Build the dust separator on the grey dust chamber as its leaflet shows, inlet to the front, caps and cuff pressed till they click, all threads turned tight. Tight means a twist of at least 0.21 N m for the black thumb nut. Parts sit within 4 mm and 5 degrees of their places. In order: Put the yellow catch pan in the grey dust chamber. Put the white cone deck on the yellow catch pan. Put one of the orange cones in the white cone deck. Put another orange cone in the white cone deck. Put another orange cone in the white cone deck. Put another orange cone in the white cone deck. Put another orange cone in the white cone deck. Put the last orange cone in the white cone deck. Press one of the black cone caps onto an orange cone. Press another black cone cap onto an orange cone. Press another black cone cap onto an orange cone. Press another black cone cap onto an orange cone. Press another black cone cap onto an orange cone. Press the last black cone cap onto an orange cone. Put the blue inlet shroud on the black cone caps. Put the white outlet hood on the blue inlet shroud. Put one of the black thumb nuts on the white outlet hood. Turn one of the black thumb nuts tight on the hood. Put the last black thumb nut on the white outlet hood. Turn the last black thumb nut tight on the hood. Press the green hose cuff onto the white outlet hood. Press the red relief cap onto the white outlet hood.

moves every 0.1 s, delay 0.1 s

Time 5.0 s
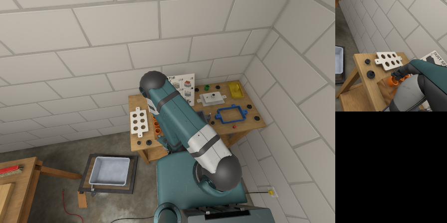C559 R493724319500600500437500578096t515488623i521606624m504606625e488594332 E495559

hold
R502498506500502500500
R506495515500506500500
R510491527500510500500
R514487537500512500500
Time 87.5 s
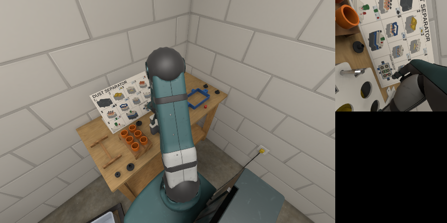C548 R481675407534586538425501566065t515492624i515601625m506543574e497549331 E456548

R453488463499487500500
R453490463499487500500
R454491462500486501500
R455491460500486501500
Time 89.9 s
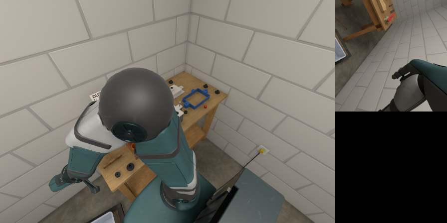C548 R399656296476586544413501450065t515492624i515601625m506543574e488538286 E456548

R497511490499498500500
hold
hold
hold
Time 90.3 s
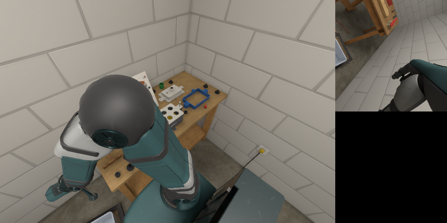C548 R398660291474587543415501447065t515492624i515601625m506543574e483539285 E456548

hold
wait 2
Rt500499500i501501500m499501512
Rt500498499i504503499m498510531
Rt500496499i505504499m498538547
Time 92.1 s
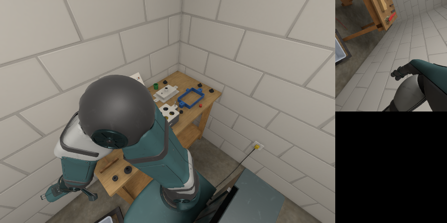C548 R397660291474587543415501447096t515488623i521604625m504606625e483539285 E456548

B500500453
B500500447
B500500442
B500500436
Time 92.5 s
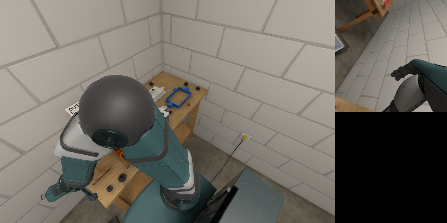C548 R397660291474587543415501447096t515488623i521604625m504606625e482539285 E456548

R501500501 B500500432
B500500428
B500500424
B500500420
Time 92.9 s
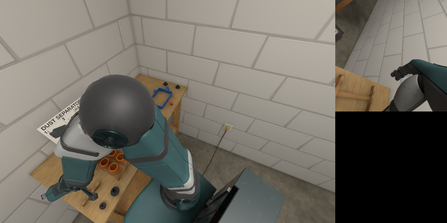C548 R398660291474587543415501447096t515488623i521604625m504606625e482539284 E456548

R500500501 B500500417
B500500415
B500500413
B500500412
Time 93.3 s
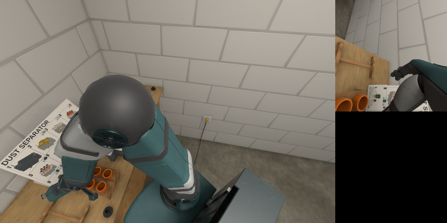C548 R398660291474587543415501447096t515488623i521604625m504606625e482539284 E456548

B500500411
B500500411
B500500412
B500500413
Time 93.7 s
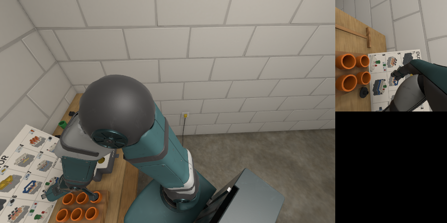C548 R398660291474587543415501447096t515488623i521604625m504606625e482539284 E456548

B500500415
B500500417
B500500420
B500500423
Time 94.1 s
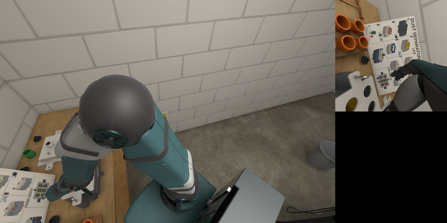C548 R398660291474587543415501447096t515488623i521604625m504606625e482539284 E456548

B500500428
B500500432
R500500500 B500500436
B500500442
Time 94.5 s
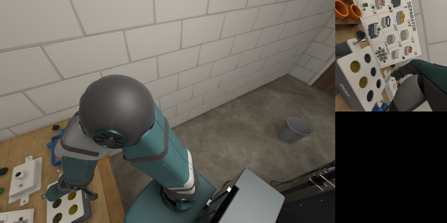C548 R398660291474587543415501447096t515488623i521604625m504606625e482539285 E456548

B500500448
B500500453
B500500459
R500500500 B500500466
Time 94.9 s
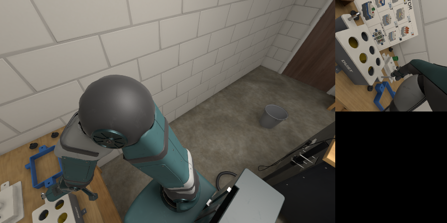C548 R398660291474587543415501447096t515488623i521604625m504606625e482539285 E456548

B500500473
R500499499 B500500480
B500500487
B500500494
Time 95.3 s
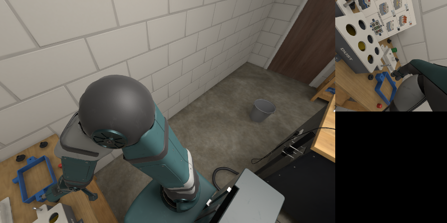C548 R397660291474587543415501447096t515488623i521604625m504606625e483539285 E456548

B503500498
B510500500
B519500501
R499501501 B528500501
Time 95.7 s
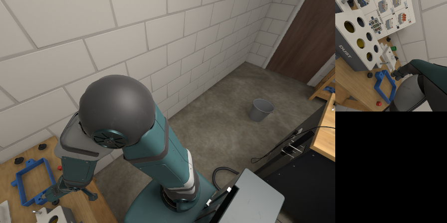C548 R397660291474586543415501447096t515488623i521604625m504606625e483539285 E456548

B536500500
B544500500
B551500500
B558500501
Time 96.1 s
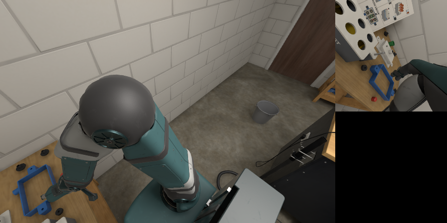C548 R397660291474587543415501447096t515488623i521604625m504606625e484539284 E456548

B563500500
B567500500
B570500500
B572500500
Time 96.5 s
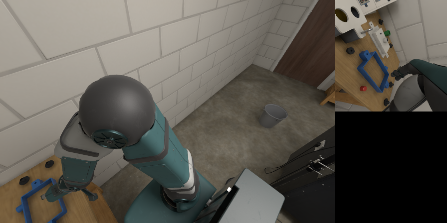C548 R397660291474587543415501447096t515488623i521604625m504606625e485539283 E456548

B573500500
B574500500
B573500501
B571500500
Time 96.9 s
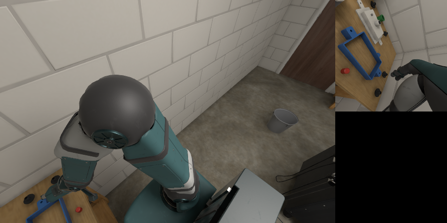C548 R397660291474587543415501447096t515488623i521604625m504606625e485539283 E456548

B567500500
B563500500
B557500500
B552500500
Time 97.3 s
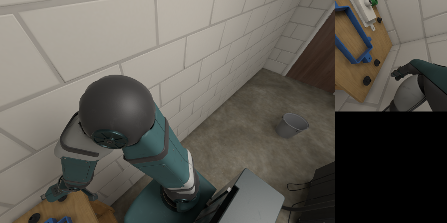C548 R398660291474587543415501447096t515488623i521604625m504606625e485539283 E456548

B545500500
B537500500
B529500500
B520500500
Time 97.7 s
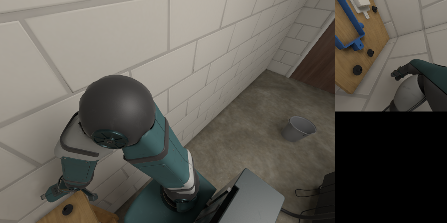C548 R398660291474587543415501447096t515488623i521604625m504606625e484539284 E456548

B511500500
B504500502
B500500507
B499500514
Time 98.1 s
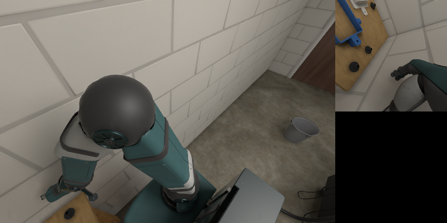C548 R398660291474587543415501447096t515488623i521604625m504606625e483539285 E456548

B500500523
B500500531
B500500539
R500500499 B500500546
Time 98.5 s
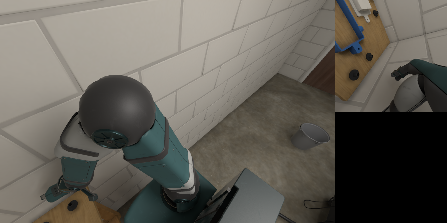C548 R398660291474587543415501447096t515488623i521604625m504606625e483539286 E456548

B500500553
B500500559
B500500565
B500500571
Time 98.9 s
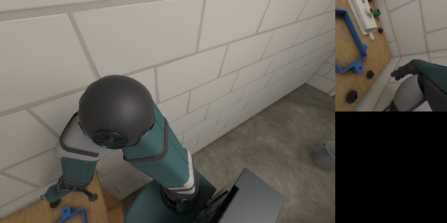C548 R397660291474587543416501446096t515488623i521604625m504606625e483539286 E456548

R500500499 B500500576
B500500579
B500500582
B500500584
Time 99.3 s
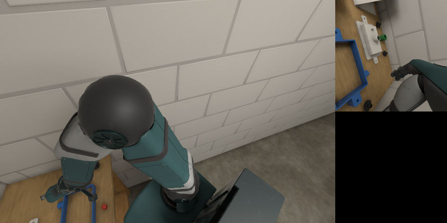C548 R397660290474587543416501446096t515488623i521604625m504606625e483539286 E456548

B500500586
B500500587
B500500587
B500500586
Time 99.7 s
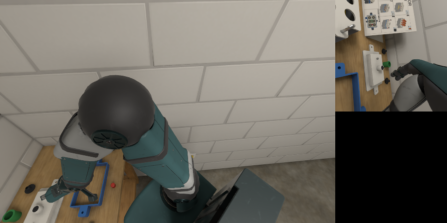C548 R397660290474587543416501446096t515488623i521604625m504606625e483539286 E456548

B500500585
B500500582
B500500579
B500500575
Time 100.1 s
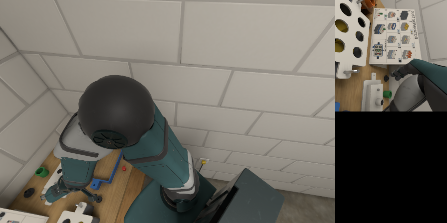C548 R397660290474587543416501446096t515488623i521604625m504606625e483539286 E456548

B500500571
B500500565
B500500559
B500500553
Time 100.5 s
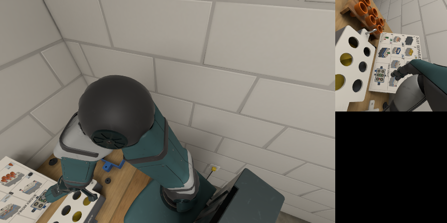C548 R397660290474587543416501446096t515488623i521604625m504606625e483539286 E456548

B500500546
R500500501 B500500538
B500500531
B500500523
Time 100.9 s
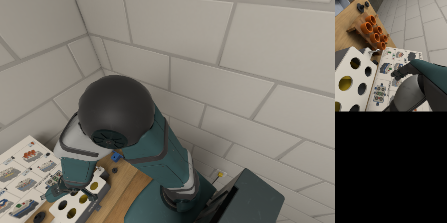C548 R397660291474587543416501447096t515488623i521604625m504606625e483539286 E456548

B500500515
hold
R501500501
hold
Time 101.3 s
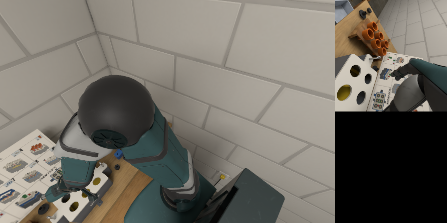C548 R397660291474587543416501447096t515488623i521604625m504606625e482539285 E456548

hold
hold
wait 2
E513502
E539506
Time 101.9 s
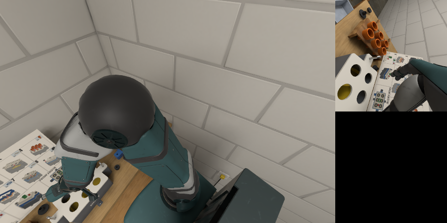C548 R398660291474587543415501447096t515488623i521604625m504606625e483539285 E456548

E574511
E607517
E633521
E647523
